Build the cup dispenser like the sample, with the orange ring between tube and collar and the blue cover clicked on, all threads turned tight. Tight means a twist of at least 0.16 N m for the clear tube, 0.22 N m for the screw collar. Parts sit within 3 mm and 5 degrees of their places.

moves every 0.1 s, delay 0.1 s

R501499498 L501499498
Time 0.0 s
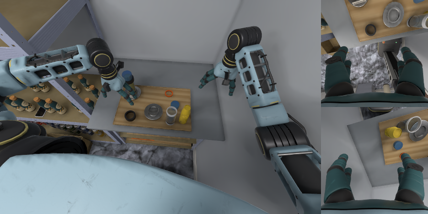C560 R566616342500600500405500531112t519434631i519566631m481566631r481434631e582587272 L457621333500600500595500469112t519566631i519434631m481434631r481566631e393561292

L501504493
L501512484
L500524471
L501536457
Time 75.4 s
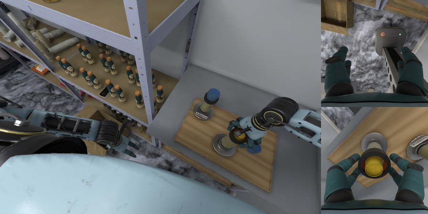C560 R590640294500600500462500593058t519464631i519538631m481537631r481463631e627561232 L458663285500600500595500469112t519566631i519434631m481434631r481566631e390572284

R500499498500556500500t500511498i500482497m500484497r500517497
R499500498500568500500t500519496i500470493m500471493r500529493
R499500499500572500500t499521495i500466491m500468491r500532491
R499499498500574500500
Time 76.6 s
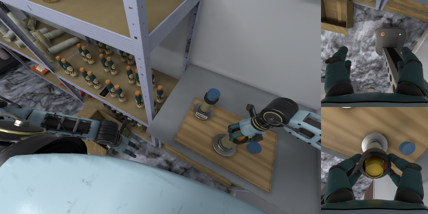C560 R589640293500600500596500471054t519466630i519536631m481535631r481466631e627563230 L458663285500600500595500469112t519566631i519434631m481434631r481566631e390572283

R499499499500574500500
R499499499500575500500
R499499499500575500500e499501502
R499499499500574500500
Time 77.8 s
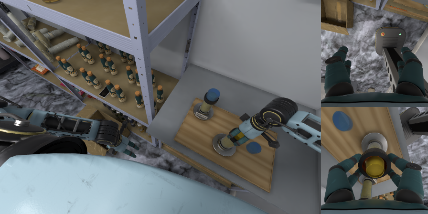C560 R589641294500600500406500465054t519466630i519536631m481535631r481465631e626567229 L458663285500600500595500469112t519566631i519434631m481434631r481566631e390572283

R500499499500575500500
R500499499500575500500
R500499499500564500500
R500499499500542500500
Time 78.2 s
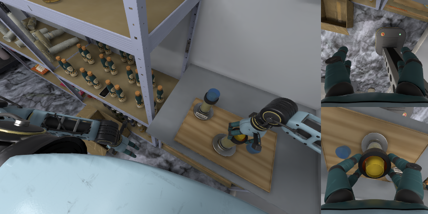C560 R589641294500600500415500553054t519466630i519536631m481535631r481466631e626568229 L458663285500600500595500469112t519566631i519434631m481434631r481566631e390572284

hold
hold
hold
hold
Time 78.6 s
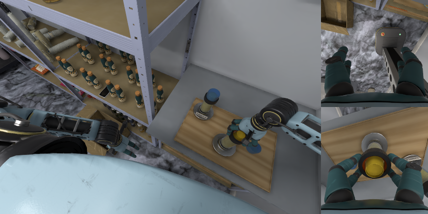C560 R590641294500600500426500567054t519466630i519536631m481535631r481466631e626569229 L458663285500600500595500469112t519566631i519434631m481434631r481566631e390572284

Rt500516497i500473494m500475494r500525494
R499499499500499500500t500506500i500490499m500490499r500510499
R499499499500498500500t500499500i500501500m500501500r500499500
R499499499500494500500t500497500i500503500m500503500r500497500
R499499499500476500500t500495500i500505500m500505500r500496500
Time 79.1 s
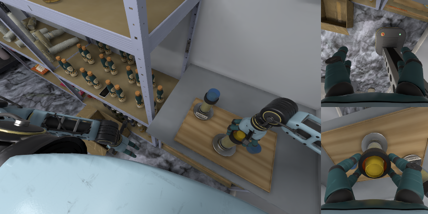C560 R589641294500600500424500564059t519463631i519539631m481537631r481463631e626569229 L458663285500600500595500469112t519566631i519434631m481434631r481566631e390572284

R499498499500456500500t499491500i500509500m500509500r500491500
R499498499500439500500t499491500i500507500m500509500e501495503
R499499499500430500500t499495500i500503500m500505500r500495500
R500499499501427500500t500499500m500501500
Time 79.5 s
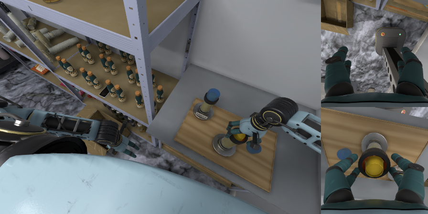C560 R589640294500600500400500505074t518455631i519545631m481545631r481456631e627567229 L458663285500600500595500469112t519566631i519434631m481434631r481566631e390572284

R500500499501426500500
R500500499500425500500
R500500499500425500500
R500499499500425500500e501494503
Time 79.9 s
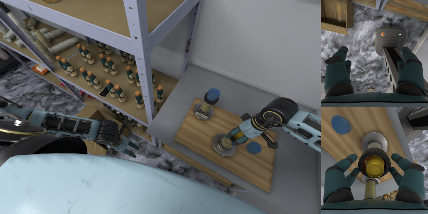C560 R589640294500600500422500437073t519455631i519545631m481544631r481456631e627567230 L458663285500600500595500469112t519566631i519434631m481434631r481566631e390572284

R499499499500425500500
R499499499501425500500
R500500499501425500500
R500499499501425500500
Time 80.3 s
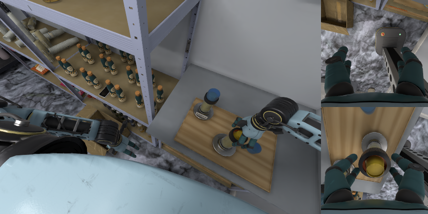C560 R589640294500600500495500400073t519455631i519545631m481544631r481456631e627565230 L458663285500600500595500469112t519566631i519434631m481434631r481566631e390572284

R500500498500425500500
R500499498500425500500
R500499499500425500500e500495504
R500499500501425500500
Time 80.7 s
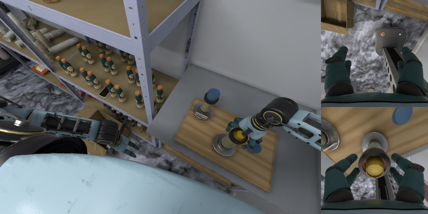C560 R589640294500600500578500437073t519455631i519544631m481544631r481456631e627564230 L458663285500600500595500469112t519566631i519434631m481434631r481566631e390572284

R499500499501425500500
R499500499500425500500
R500500498500425500500
R500499499500425500500
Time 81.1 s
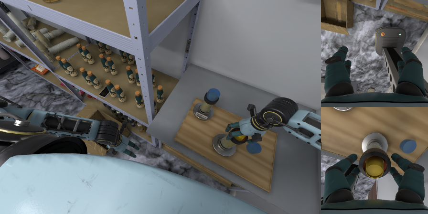C560 R589640294500600500600500505073t519455631i519544631m481544631r481456631e627563231 L458663285500600500595500469112t519566631i519434631m481434631r481566631e390572284

R500499499500425500500
R500499499500425500500e500496503
R500500499500425500500
R500500499500425500500
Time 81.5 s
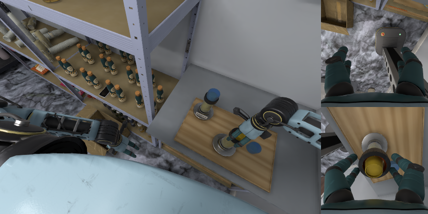C560 R589640294500600500563500578073t519455631i519544631m481544631r481456631e627562231 L458663285500600500595500469112t519566631i519434631m481434631r481566631e390572284

R499500499500425500500
R499499499500425500500
R499499499500429500500e500494504
R500499499500448500500
